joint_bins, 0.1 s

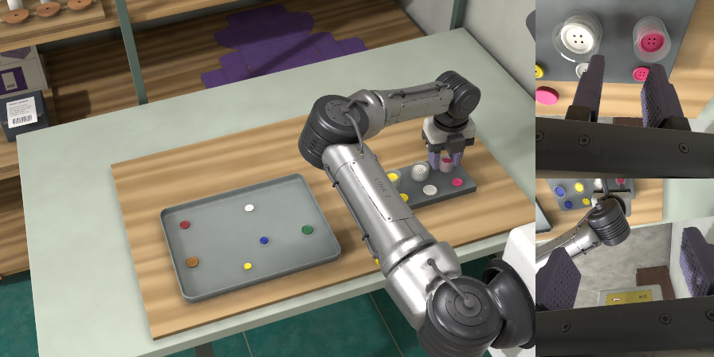R joints 128 7 -101 47 122 -111 42, 582 -75 1285, 0 0 -100, 0 -100 0, 94. L joints 101 10 -108 91 101 -74 69, 509 -30 910, 0 0 -100, -14 -99 0, 37. Torso joints 243. Base. Camera -402 622 1949, 68 -19 -71, -32 -95 -5

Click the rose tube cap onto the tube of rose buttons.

128 128 128 128 128 128 128 255 130 138 127 145 124 130 137 123 128 128 128 128
